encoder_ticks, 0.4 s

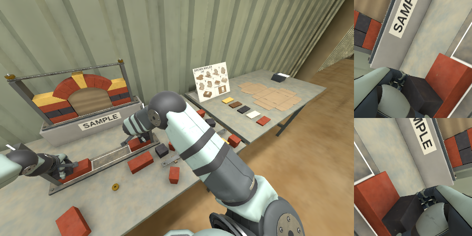R joints 125 -12 17 83 29 -6 -1, 626 -115 77, -1 -25 -97, 100 1 -1, 74, tips 13 -4 105, 18 83 105, 3 82 105, -10 83 102. L joints 118 27 39 86 42 9 -39, 628 257 73, 1 22 -98, -100 5 0, 75, tips 12 5 105, 17 -83 105, 3 -82 105, -11 -83 102. Torso joints 723. Base. Head -32 41. Camera 128 -44 615, 64 -41 -65, -53 -85 0
3473,1915,2239,2987,2372,1975,2037,74,13,-4,105,18,83,105,3,82,105,-10,83,102,3394,2360,2494,3024,2523,2154,1602,75,12,5,105,17,-83,105,3,-82,105,-11,-83,102,723,0,0,2048,1681,2511

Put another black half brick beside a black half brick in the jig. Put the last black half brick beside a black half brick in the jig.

3568,1913,2263,2973,2387,1866,2022,74,13,-5,105,18,83,105,3,83,105,-10,83,102,3443,2349,2509,3046,2563,2126,1628,74,12,4,105,17,-83,105,3,-82,105,-11,-83,102,723,0,0,2048,1681,2511
